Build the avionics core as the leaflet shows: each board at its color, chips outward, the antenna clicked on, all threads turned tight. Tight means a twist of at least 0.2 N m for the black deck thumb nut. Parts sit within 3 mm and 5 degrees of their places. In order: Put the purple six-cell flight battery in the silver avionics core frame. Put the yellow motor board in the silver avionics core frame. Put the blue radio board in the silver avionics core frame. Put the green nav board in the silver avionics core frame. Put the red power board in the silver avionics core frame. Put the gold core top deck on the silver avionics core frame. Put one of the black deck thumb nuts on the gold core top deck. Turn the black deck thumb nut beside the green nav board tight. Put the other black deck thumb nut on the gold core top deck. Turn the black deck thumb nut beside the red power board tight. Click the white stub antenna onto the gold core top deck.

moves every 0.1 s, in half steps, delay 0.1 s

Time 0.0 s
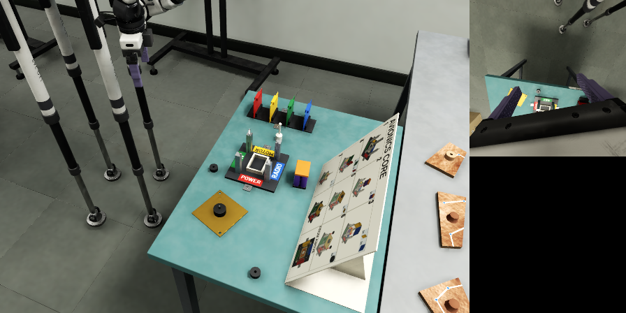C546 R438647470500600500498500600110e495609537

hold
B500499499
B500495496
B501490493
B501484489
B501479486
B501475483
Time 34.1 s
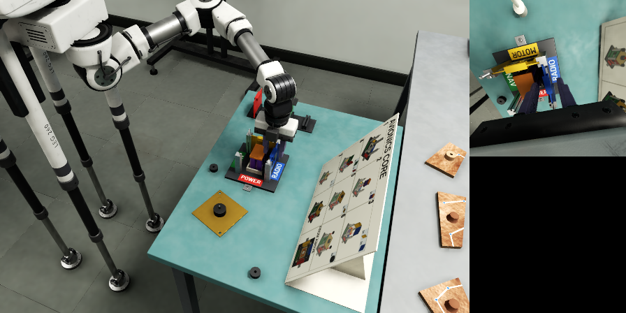C546 R530698443500600500593500463036e482622519

R515454542
R524472569
R532488591
R535496601
R536500605
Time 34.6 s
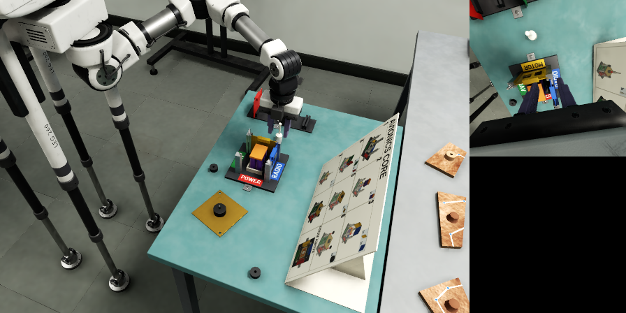C546 R536690460500600500593500463036e475620528

R536502605e472514539
R537500607e476516533
R539500608503500500500
R535502604
R531504594
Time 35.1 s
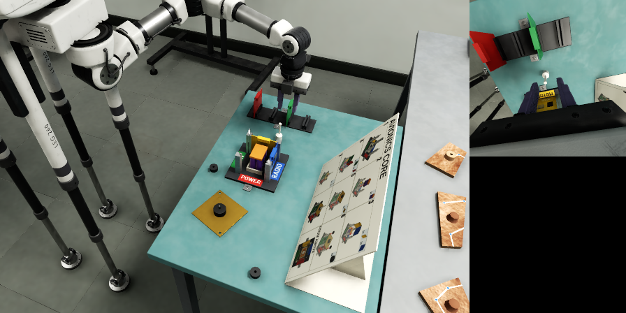C546 R545690488500600500593501463036e469623536

R526514575
R518534550
R509548526
R503546510
R501534502
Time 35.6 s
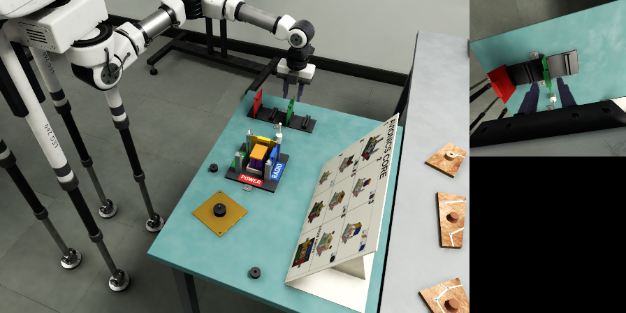C546 R550697503499600501593501462036e468628538

R499522498
R500510500
R500504500
hold
hold
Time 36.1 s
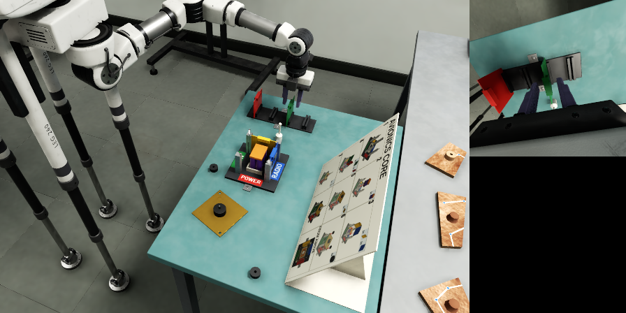C546 R550702503500600501593501463036e468630538

hold
hold
R500500500500500500464
hold
hold
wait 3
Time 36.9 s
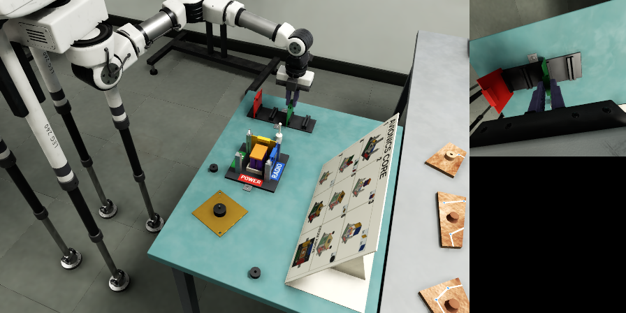C546 R550702503500600501593501463011e468630539

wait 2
R500492500
R500480500
R500458500
R500432500
R492414491
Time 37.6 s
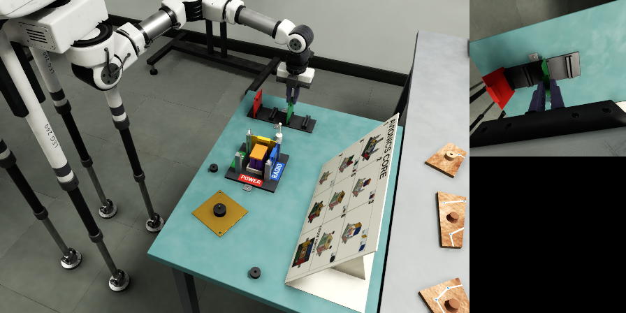C546 R550695503500600501593501463011e467626538

R482404476
R464414457
R446432436
R436458421
R430480413e490484503
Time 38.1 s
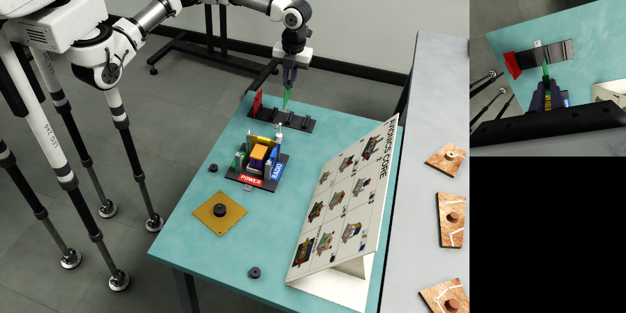C546 R541674492500600501593500463011e463613537

R426496411498500501500e501516507
R427502413e505518503
R427502413e509502492
R427500410
R431500414498500501500
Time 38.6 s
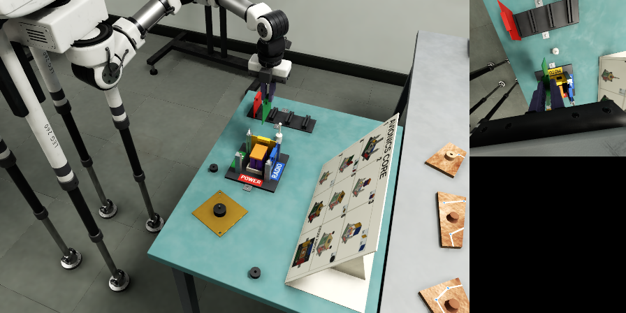C546 R522672469500600501593500463011e464613536

R437502425e526518484
R451504439e527530488
R469508460e518518490
R483514480
R494526492
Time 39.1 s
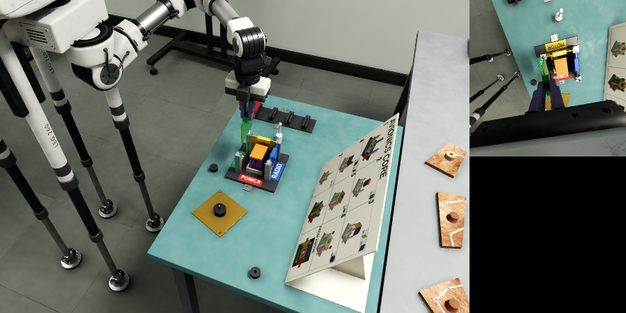C546 R510674453500600500593500463011e469616533

R499528498
R501520502
R501512502
R500506500
hold
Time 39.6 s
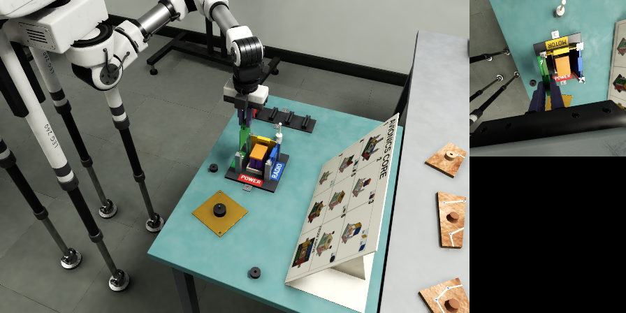C546 R509679452500600500593500463011e470618533

hold
R500500500
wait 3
R499502498501500502500
R499504498
R500506500
R500506500
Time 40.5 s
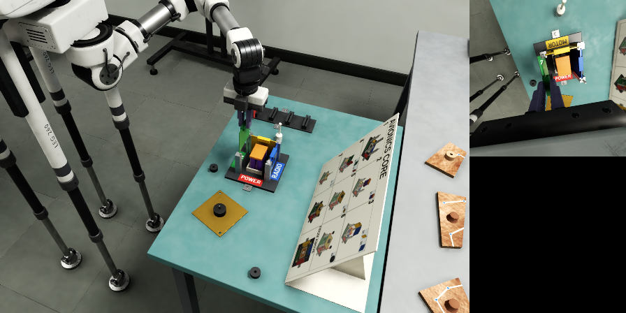C546 R509680452499600501593501463011e470618533

R500506500
R500506500
R500508500
R500510500
R500508500
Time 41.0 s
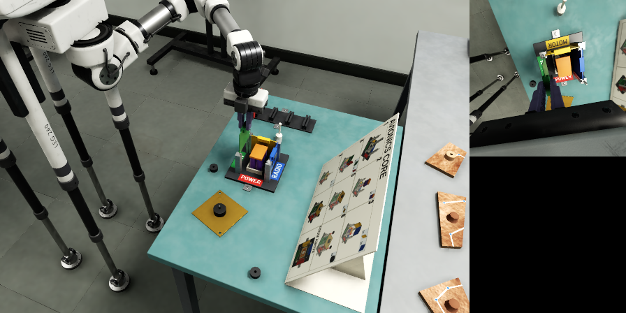C546 R509682452499600501593501463011e470619533

R500504500
hold
hold
R500510500
R500520500
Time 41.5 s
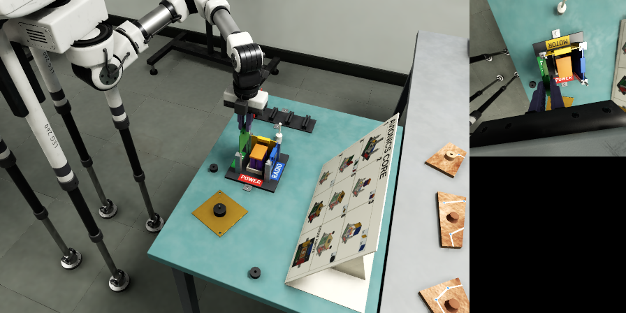C546 R509683452499600501593501463011e471620533

R500534500
R500544500
R500550500
R501550502
R500544500
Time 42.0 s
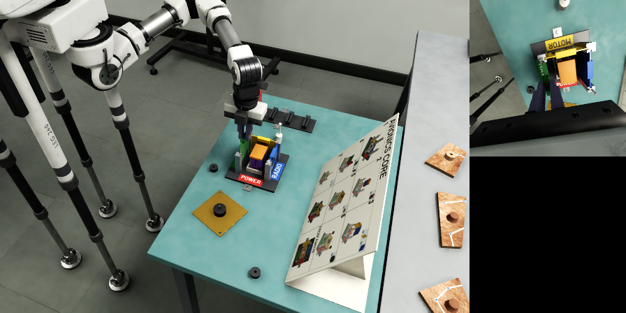C546 R509695452499600501593501463011e472625533

R500536500
R502524499
R500514500
hold
hold
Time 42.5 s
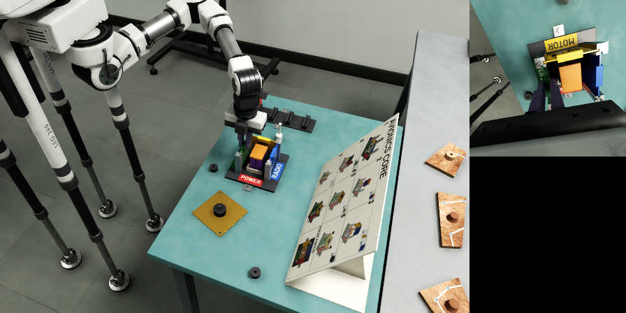C546 R509700452499600501593501463011e473627533

hold
R500502500500500500525
hold
hold
hold
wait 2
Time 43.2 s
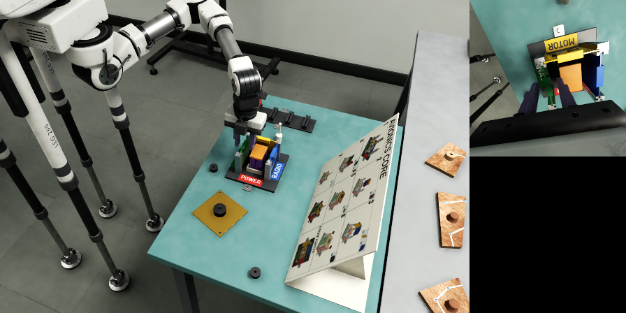C546 R509701452499600501593501463036e473627533

R500492500
R500478500
R501462504500506500500
R503448513500520500500e488488510
R507452528500542500500e481494518
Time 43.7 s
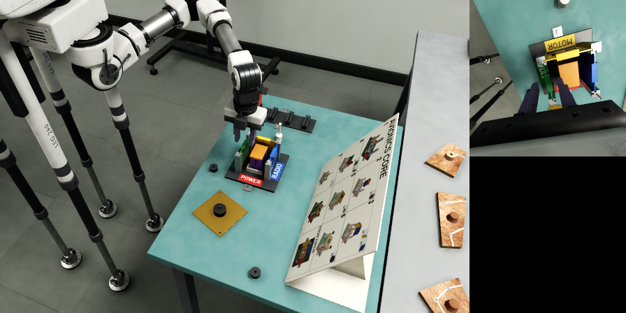C546 R509693453500600501590501457036e471625534

R510472546500566500500
R513490559500584500500
R516498565500594500500
R515500568500600500500
R515500568500602500500
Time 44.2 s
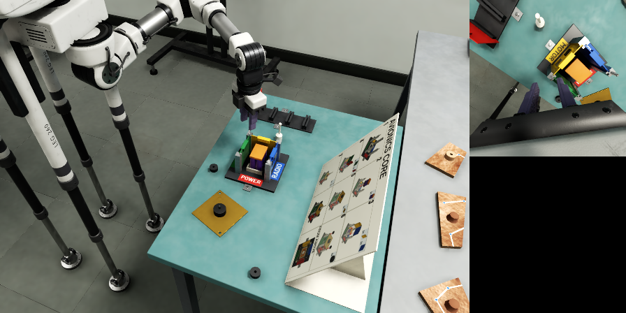C546 R513690468500600501536501407036e462628543

R515500571500604500500
R515502571500604500500
R515502568500602500500
R515500568500602500500
R514500569500602500500
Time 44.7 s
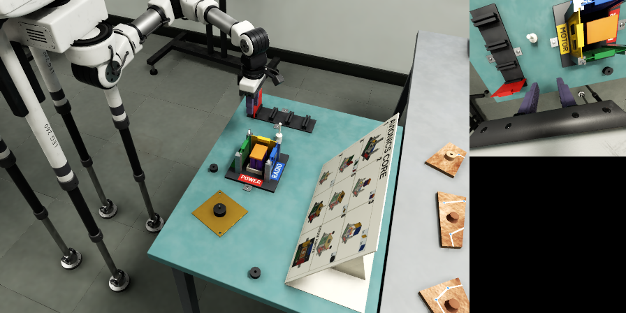C546 R516690487500600500446500416036e452633551

R515500571500602500500
R517500570500604500500e474522516
R515500568500604500500
R514500567502600499500
R513502562502594499500
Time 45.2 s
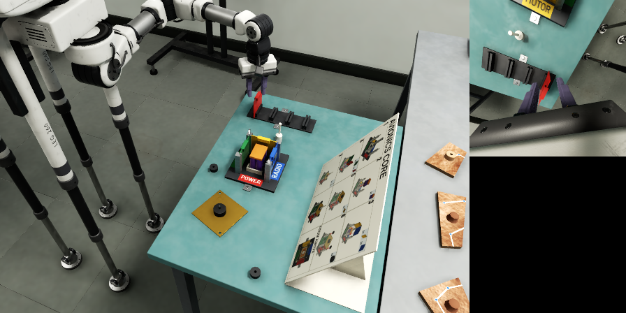C546 R520690505500600500400500494036e445638555

R511514551501576502500
R508534535501552502500
R505546522502530499500
R502546509502514499500
R501536502500504500500
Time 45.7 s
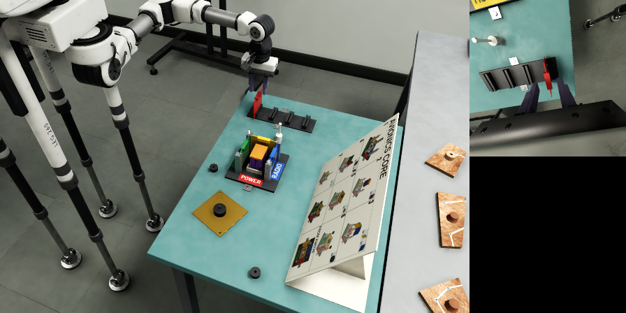C546 R522698514500600500407500537036e442642557

R500524497
R500512500
R498506501
hold
hold
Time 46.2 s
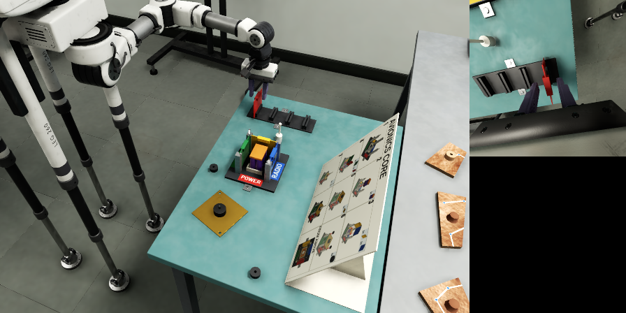C546 R522702514500600500407500537036e442644557

hold
hold
R502500499500500500464
hold
R500500500
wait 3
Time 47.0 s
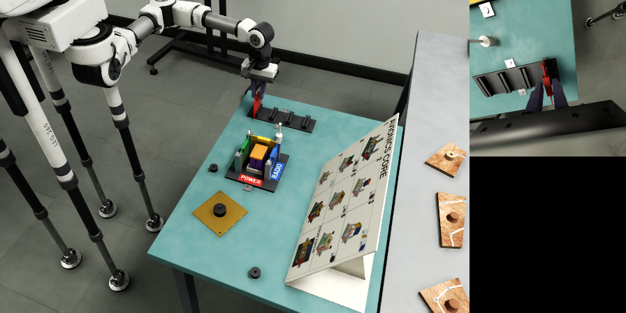C546 R522702514500600500407500537012e442644557

hold
hold
R500492500
R500480500
R500458500
R499432498500498500500
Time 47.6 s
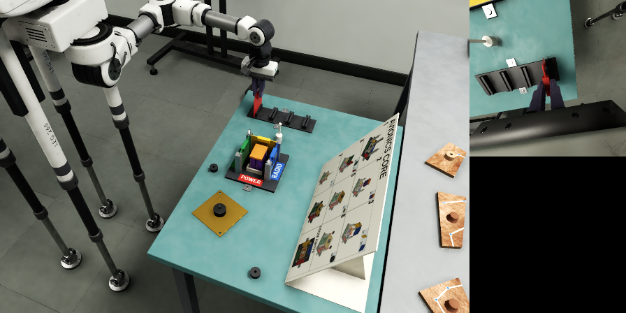C546 R522697514500600500407500537011e442642557

R498414488500492500500
R497406469500482500500
R495416441500468500500
R492434416500454500500e539464475
R491458398498442501500e545468470
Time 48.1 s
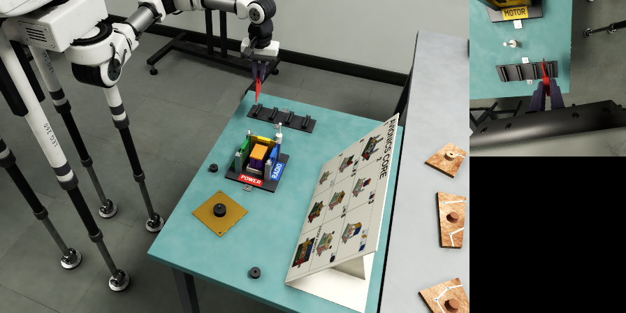C546 R521675502501600500401501514011e447630553

R490480391498436501500e549468465
R490494388500434500500e553474461
R489500387500434500500e555476457
R490500386498434501500
R489500387498432501500
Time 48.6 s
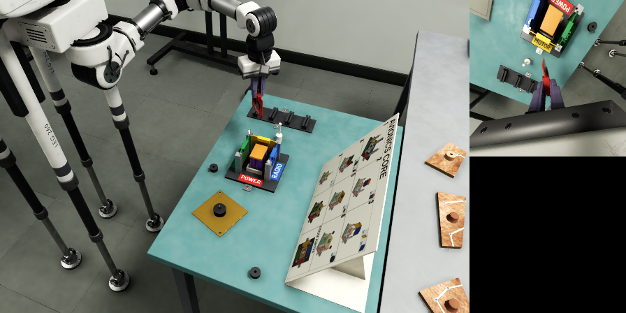C546 R519673473500600501410500456011e462622542

R489500387499432498500
R490500388499434498500
R491500393500438500500
R492500400500442500500
R493502423500454500500
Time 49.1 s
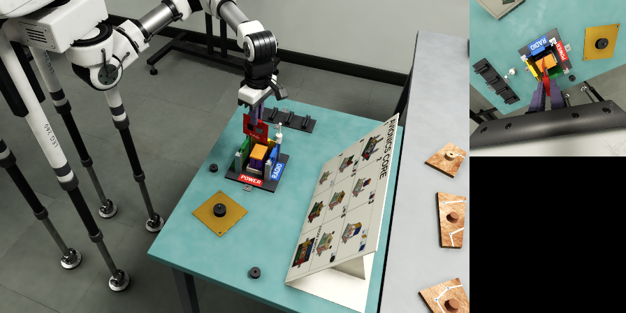C546 R516673444500600501449500414011e476614524

R495504450499470498500
R497514474499484498500
R499526490
R502528499498498501500
R501520502
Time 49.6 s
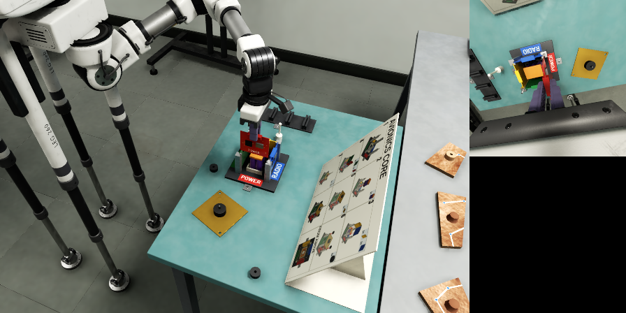C546 R516678436500600500463500407011e479614519

R500510500
hold
R500502500
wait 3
R500502503
R498504504
